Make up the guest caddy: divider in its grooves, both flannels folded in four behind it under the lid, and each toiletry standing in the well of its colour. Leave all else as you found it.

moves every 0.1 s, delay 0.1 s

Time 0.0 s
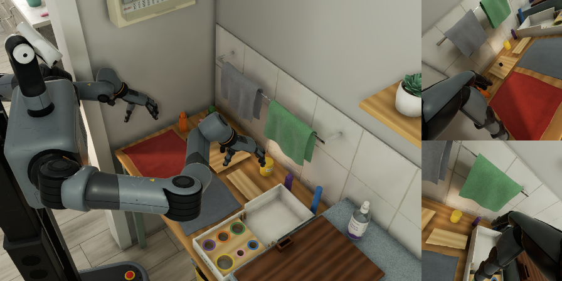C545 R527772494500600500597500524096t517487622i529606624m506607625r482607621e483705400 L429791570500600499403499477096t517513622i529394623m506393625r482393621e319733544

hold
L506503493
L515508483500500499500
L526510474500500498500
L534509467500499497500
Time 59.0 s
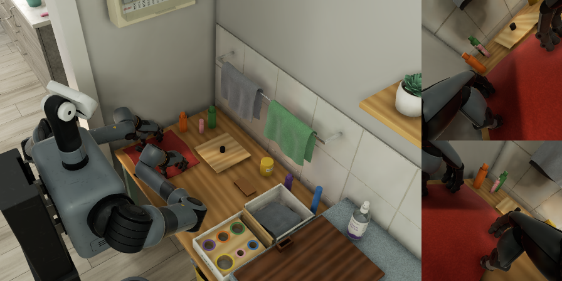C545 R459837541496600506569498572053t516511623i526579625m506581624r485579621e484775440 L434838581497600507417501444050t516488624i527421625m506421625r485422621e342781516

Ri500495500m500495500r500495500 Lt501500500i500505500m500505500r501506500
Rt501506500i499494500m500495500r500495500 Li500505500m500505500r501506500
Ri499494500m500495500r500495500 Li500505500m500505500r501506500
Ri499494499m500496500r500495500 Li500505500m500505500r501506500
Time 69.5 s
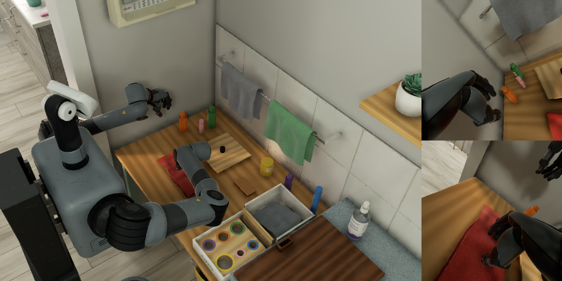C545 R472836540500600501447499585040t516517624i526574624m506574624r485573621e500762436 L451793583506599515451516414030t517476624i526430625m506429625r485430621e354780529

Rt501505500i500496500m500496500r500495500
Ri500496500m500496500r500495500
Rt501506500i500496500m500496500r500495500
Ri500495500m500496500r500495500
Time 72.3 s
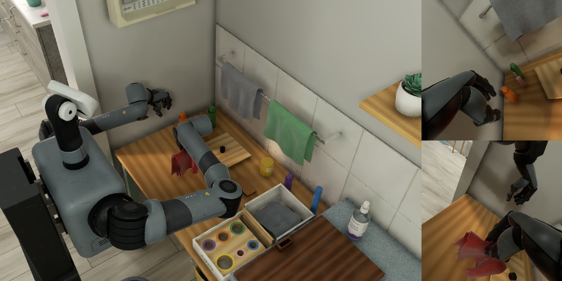C545 R474801539500600501447499585004t516533624i524553625m506554624r487548621e511745432 L451793583506599515451516414030t517476624i526430625m506429625r485430621e354780529

R537475474500499500500
R541480472
R542484472499499501500
R542485471e510490470
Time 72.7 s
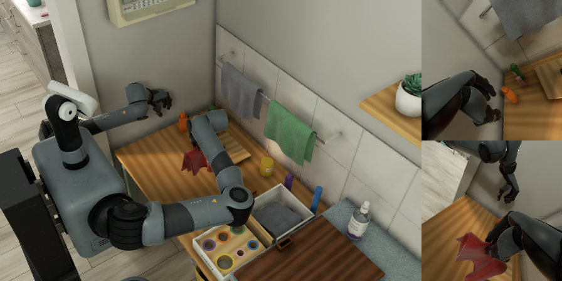C545 R489788529500600502447499585004t516533624i524553625m506554624r487548621e518740420 L451793583506599515451516414030t517476624i526430625m506429625r485430621e354780529

R543487471499499500500
R543489471
R544493470500499500500
R544496471
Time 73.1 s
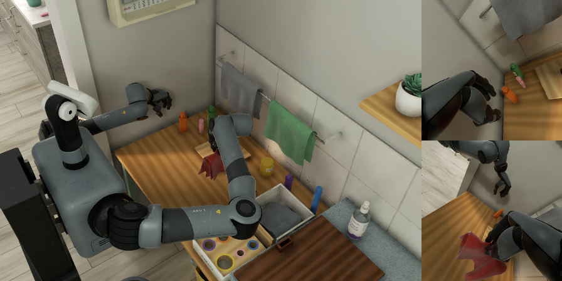C545 R508782516500600501446499584004t516533624i524553625m506554624r487548621e521737408 L451793583506599515451516414030t517476624i526430625m506429625r485430621e354780529

R545499471499499500500
R544502471499498500500e501497484
R545505472e501497488
R544507472
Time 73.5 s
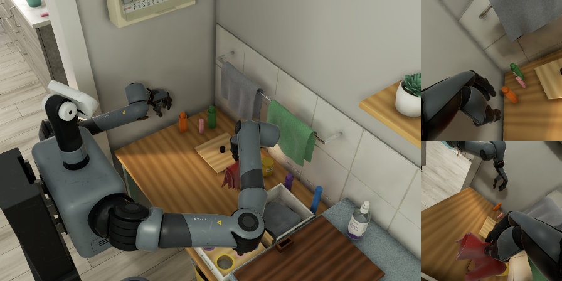C545 R527782504500600502444499583004t516533624i524553625m506554624r487548621e522736399 L451793583506599515451516414030t517476624i526430625m506429625r485430621e354780529

R543508472499499500500
R543509472
R537508476500499500500
R527506483
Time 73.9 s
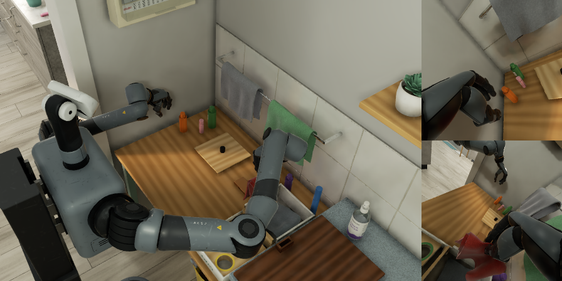C545 R547785492500600501443499582004t516533624i524553625m506554624r487548621e522737395 L451793583506599515451516414030t517476624i526430625m506429625r485430621e354780529

R516503490
R507501496
R502500499
hold
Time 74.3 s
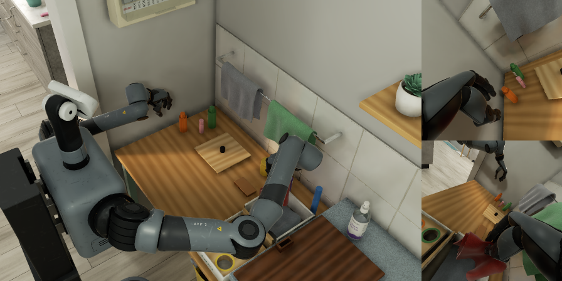C545 R555787487500600501442499582004t516533624i524553625m506554624r487548621e522738395 L451793583506599515451516414030t517476624i526430625m506429625r485430621e354780529

hold
hold
hold
R500502501
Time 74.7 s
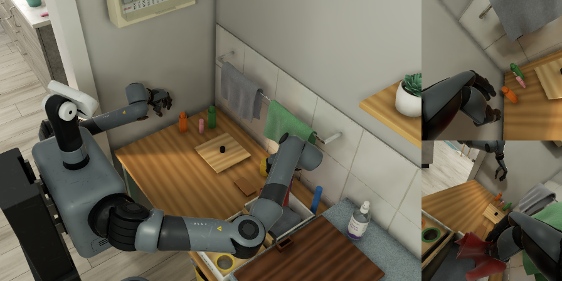C545 R555787487500600501443499582004t516533624i524553625m506554624r487548621e522738396 L451793583506599515451516414030t517476624i526430625m506429625r485430621e354780529

R496512507
R492524512e499508509
R494534509e498511508
R500540501e497515506
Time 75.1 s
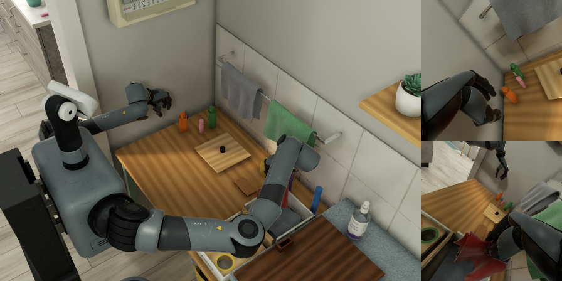C545 R553792489500600501443499582004t516533624i524553625m506554624r487548621e522740398 L451793583506599515451516414030t517476624i526430625m506429625r485430621e354780529

R508538488e497516500
R515534477500499500500e497512496
R519530471
R519527472498500498500
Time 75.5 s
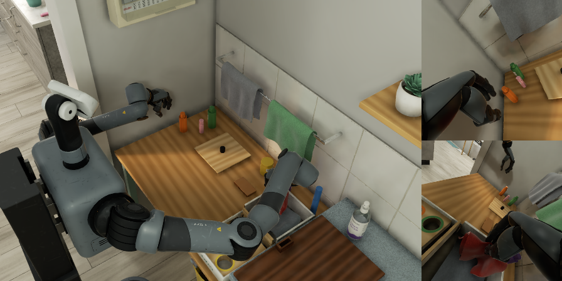C545 R556808485500600501442499582004t516533624i524553625m506554624r487548621e520746398 L451793583506599515451516414030t517476624i526430625m506429625r485430621e354780529

R516524476493500495500
R512522482489500493500
R509520486486500491500
R508518488486500490500
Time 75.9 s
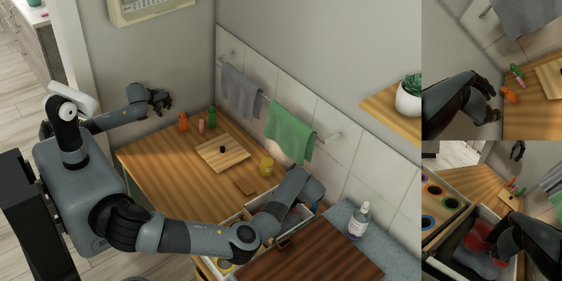C545 R564820474506600492442510581004t516533624i524552625m506553624r487548621e520748398 L451793583506599515451516414030t517476624i526430625m506429625r485430621e354780529

R507514490488500491500
R505509493492500494500
R502505497496500497500t503521492i499493496m500498498r500505500
Rt501504498i501508500m500509500r499513501
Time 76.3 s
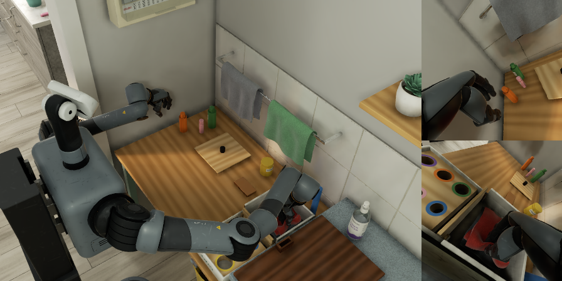C545 R567826470518595475445530578003t516533624i524552625m506553624r487548621e520748401 L451793583506599515451516414030t517476624i526430625m506429625r485430621e354780529

Rt501492500i501513500m500516501r499516500
Rt501490500i502516500m500515501r498519500
Rt501489500i501514500m500512501r499515499
Rt500495500i501511500m500509501r499512499
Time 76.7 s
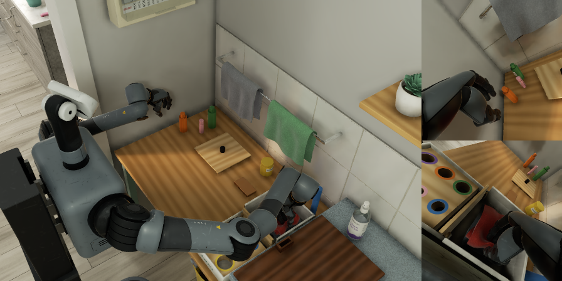C545 R568826469519595474445532577021t517527624i525564624m506566624r486563621e520748401 L451793583506599515451516414030t517476624i526430625m506429625r485430621e354780529

Rt500499500i501507500r499509500
R499500501
R498493502
R497485503i500501500m500501500r500502501
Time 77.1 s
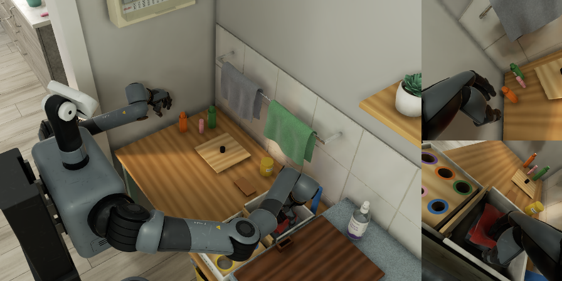C545 R568826469519595474445532577034t517523624i526574624m506573624r485573620e520748400 L451793583506599515451516414030t517476624i526430625m506429625r485430621e354780529

R497477504i500500501r500501501e503487495
R497473504i500497501m500499500r500499501e504485496
R498477504i500496500m500497500r500496500
R498484502i500496500m500497500r500496500
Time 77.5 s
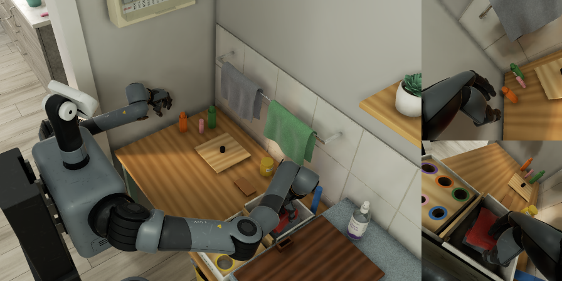C545 R566817471519595474445532577034t517523624i526574625m506574625r485575621e521744398 L451793583506599515451516414030t517476624i526430625m506429625r485430621e354780529

R499491502m500497500r500497500
Rr500498500
hold
hold
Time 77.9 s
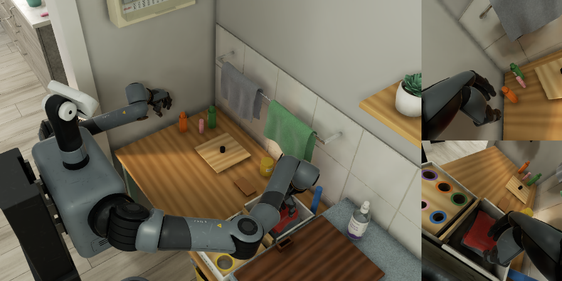C545 R566812472518595474445532577031t517523624i526570625m506570625r485571621e521742398 L451793583506599515451516414030t517476624i526430625m506429625r485430621e354780529

Lt500501500i500498500
Lt499509501i501489502m500495501r500505497
Lt499521501i502477502m500483502r502521485
Lt500527500i503473500m500472501r502527468
Lt501527497i502477497m500471499r501522456
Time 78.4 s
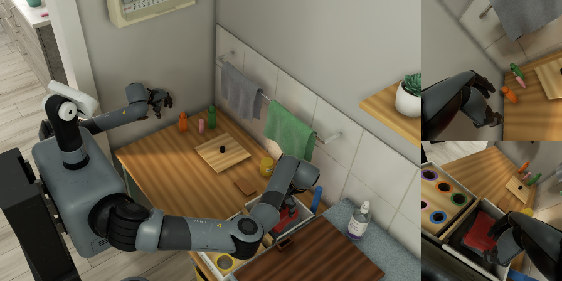C545 R566812472518595474445532577030t517523624i526570625m506570625r485570621e521742398 L451793583506599515451516414059t516491625i527412627m506418626r487445611e354780529

Li501487497m500481498r500508466
Lr500502483
Lm500497499r500501494
Lr500500496
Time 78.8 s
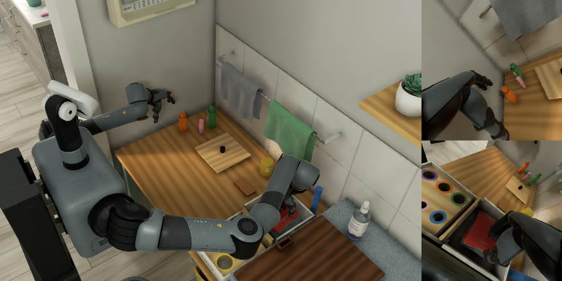C545 R566813472518595474445532577030t517523624i526570625m506570625r485570621e521742398 L451793583506599515451516414096t517512622i529395624m506394625r487460571e354780529

R500499499 L500500499t500494502i500505501m500501500
R500492494500502500500 L508502495499503500500t500486502i499511501m500507500
R501484486501505501500 L519505490499506501500t500483501i499514500m500512500
R502475476502509502500 L531508485499510501500i499512500m500512500
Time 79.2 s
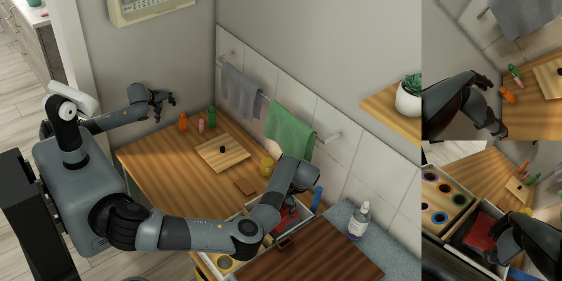C545 R566810470518595474447531579030t517523624i526570625m506570625r485570621e521741397 L453794581506599514448515416085t517503624i528403625m506398625r487460567e355780529

R502468468502512503500 L541510480498513501500t500491500i499512500m500512500
R503464463502514504500 L546512477497516502500t499492500i499513500m500512500
R503466460502514504500 L547513478498517502500t499490500i500505500m500512500
R503467458503514504500e489478459 L548516480498517501500t500494500i500505500m500510500
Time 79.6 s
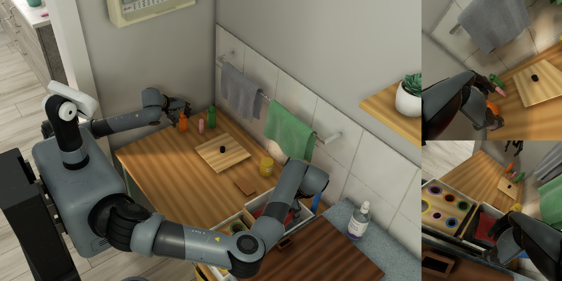C545 R567796456509596475461527588030t517523624i526570625m506570625r485570621e521735381 L471799573506599510432511428056t517490624i527420625m506414625r487460567e365781534

R503470455503515504500 L547518483497518501500m500505500
R504473453502515504500 L545521488497519501500t501500500i500501500m500501500
R505478452502514504500 L542523493497519501500t500494499i500504499m500502499r500500498
R505481453503514504500 L540525497497519501500t500501500i500501500m500501500r500500499
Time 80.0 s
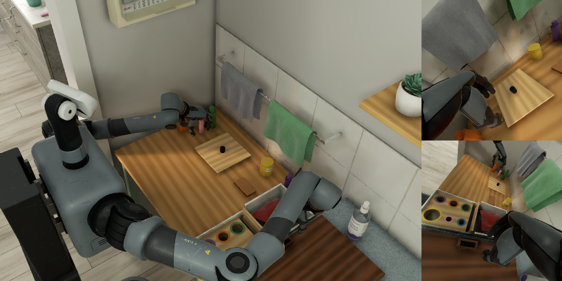C545 R568784436499598478480521596030t517523624i526570625m506570625r485570621e515726364 L491807566505600504414507449047t517485624i526422625m506421625r487460567e379781537

R505484455503513504500 L537526501497518501500t500495500i500503500m500504500r500500499
R503489465502510503500 L533526504497518501500t500501500i500499500m500501500r500500501
R502493476501507502500 L529527506498517501500i500499500
R501497487500504502500 L523522507498513500500m500499500
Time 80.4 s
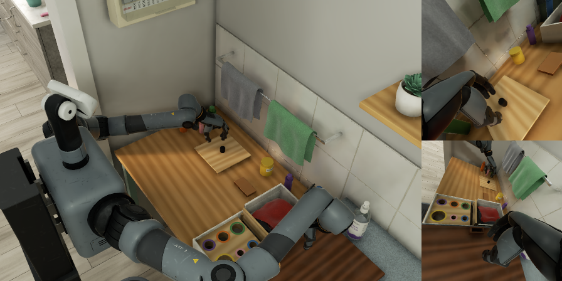C545 R570778419491598483496517598030t517523624i526570625m506570625r485570621e508720353 L507819566503600499403502474042t517482623i526424624m506424624r487460566e393778540

R501499496 L515515505498509500500
L508508503499505500500
L503503501
hold
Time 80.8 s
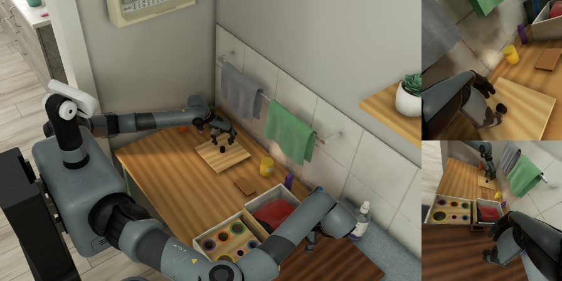C545 R570778417489598483498517599030t517523624i526570625m506570625r485570621e507719351 L512825568502600496401501486044t517484623i526423624m506423624r487460567e402775541

hold
hold
L500511499
L500522497
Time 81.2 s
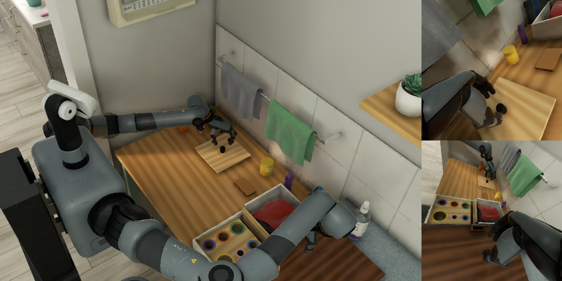C545 R570778417490598483498517599030t517523624i526570625m506570625r485570621e507719351 L512825568502600497401502485044t517484623i526423624m506423624r487460567e402775541

L500525497
L500521499
L500512500
hold
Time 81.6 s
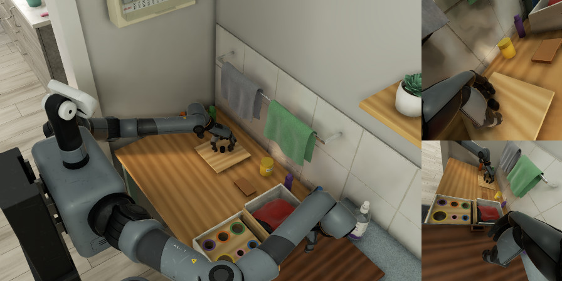C545 R570778417490598483498517599030t517523624i526570625m506570625r485570621e507719351 L512835567502600496401501485044t517484623i526423624m506423624r487460567e403777538

hold
Lt500497500i500502500m500502500
Lt500495500i500505500m500504500
Lm500504500
Lt500496500i500504500m500504500
